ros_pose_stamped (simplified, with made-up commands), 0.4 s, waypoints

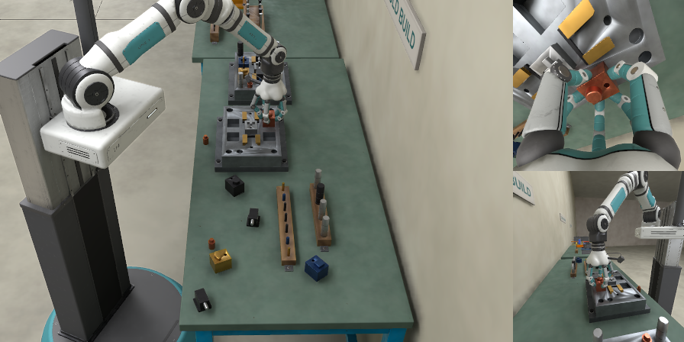R 371 557 953, -2 -1 -100, 91 42 -2, 38, tips 0 -30 146, 33 -11 146, 13 22 145, -13 22 145, -27 -9 145. Base. Camera 1019 -1078 2164, -30 71 -64, 92 40 1
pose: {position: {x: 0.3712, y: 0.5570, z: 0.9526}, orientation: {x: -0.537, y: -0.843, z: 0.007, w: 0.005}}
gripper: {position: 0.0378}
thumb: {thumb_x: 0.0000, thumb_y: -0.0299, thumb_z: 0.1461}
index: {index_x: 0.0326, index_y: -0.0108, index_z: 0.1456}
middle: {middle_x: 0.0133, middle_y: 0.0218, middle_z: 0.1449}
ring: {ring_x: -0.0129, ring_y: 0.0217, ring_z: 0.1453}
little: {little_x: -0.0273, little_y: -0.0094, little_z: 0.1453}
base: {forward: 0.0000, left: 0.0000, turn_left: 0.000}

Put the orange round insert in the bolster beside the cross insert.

pose: {position: {x: 0.3702, y: 0.5558, z: 0.9358}, orientation: {x: -0.537, y: -0.843, z: 0.007, w: 0.005}}
gripper: {position: 0.0232}
thumb: {thumb_x: 0.0000, thumb_y: 0.0022, thumb_z: 0.1261}
index: {index_x: -0.0094, index_y: 0.0014, index_z: 0.1175}
middle: {middle_x: 0.0123, middle_y: -0.0133, middle_z: 0.1259}
ring: {ring_x: -0.0130, ring_y: -0.0133, ring_z: 0.1272}
little: {little_x: 0.0136, little_y: 0.0027, little_z: 0.1133}
base: {forward: -0.0004, left: -0.0007, turn_left: 0.000}
